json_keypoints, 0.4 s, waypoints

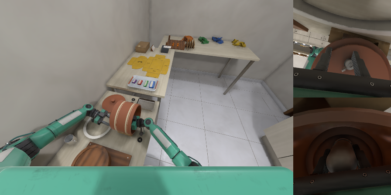R 500 183 80, 19 96 -19, -90 25 37, 49. L 499 270 65, -27 -87 -42, 96 -26 -9, 45. Base. Head 0 48. Camera 132 2 770, 67 0 -74, 0 -100 0
{"right": {"points": [476.6, 67.3, 103.1, 530.9, 174.1, 67.5, 468.6, 191.5, 92.9]}, "left": {"points": [532.3, 373.8, 115.7, 530.8, 261.5, 62.4, 468.0, 278.5, 68.2]}, "base": [0.0, 0.0, 0.000], "head": [0.000, 0.838]}

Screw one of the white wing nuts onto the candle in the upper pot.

{"right": {"points": [476.7, 68.3, 103.4, 526.0, 176.7, 70.2, 472.7, 191.4, 92.1]}, "left": {"points": [546.1, 369.8, 140.7, 545.4, 257.4, 87.0, 481.7, 274.5, 92.9]}, "base": [0.2, 0.0, 0.000]}
